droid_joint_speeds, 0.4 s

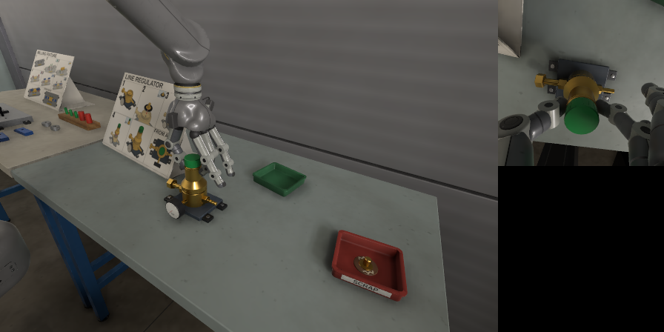R joints 44 16 14 114 -21 60 61, 463 -244 125, 0 0 -100, -23 -97 0, 37, tips 0 -30 175, 30 95 176, 0 30 178, -30 103 173. Torso joints 752. Base. Camera -55 -491 441, 86 16 -49, 21 -98 5

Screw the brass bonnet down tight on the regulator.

[-0.29, -0.02, -0.33, 0.00, 0.13, -0.01, 1.80, 0.86, 0.000, 0.000, 0.000, 0.000, 0.000, 0.000, 0.000, 0.000, 0.000, 0.000, 0.000, 0.000, 0.000, 0.000, 0.000, 0.000]
